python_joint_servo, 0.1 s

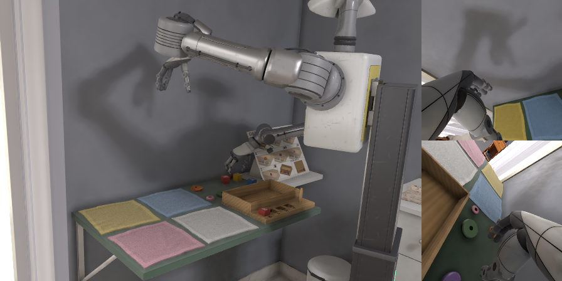R joints 10 61 -35 104 49 -33 -25, 583 -421 114, 31 -22 -93, 59 81 0, 57, tips 13 14 134, 26 87 135, 7 88 136, -11 43 71. L joints 98 38 -68 83 -112 85 -114, 675 -17 528, 0 0 -100, -100 0 0, 104, tips 9 10 133, 25 -112 135, 6 -113 135, -11 -113 131. Torso joints 888. Base. Camera -195 1266 669, 47 -86 -22, -87 -49 4
right.servo_j([0.170, 1.067, -0.617, 1.809, 0.858, -0.584, -0.440])
right.gripper.move(0.057)
right.move_thumb(0.013, 0.014, 0.134)
right.move_index(0.026, 0.087, 0.135)
right.move_middle(0.007, 0.088, 0.136)
right.move_ring(-0.011, 0.043, 0.071)
left.servo_j([1.703, 0.656, -1.182, 1.451, -1.958, 1.477, -1.988])
left.gripper.move(0.104)
left.move_thumb(0.009, 0.010, 0.133)
left.move_index(0.025, -0.112, 0.135)
left.move_middle(0.006, -0.113, 0.135)
left.move_ring(-0.011, -0.113, 0.131)
torso.move(0.888)
base.move(0.000, 0.000, 0.000)

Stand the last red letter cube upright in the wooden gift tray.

right.servo_j([0.238, 1.040, -0.640, 1.667, 0.893, -0.538, -0.504])
right.gripper.move(0.058)
right.move_thumb(0.012, 0.014, 0.134)
right.move_ring(-0.011, 0.044, 0.071)
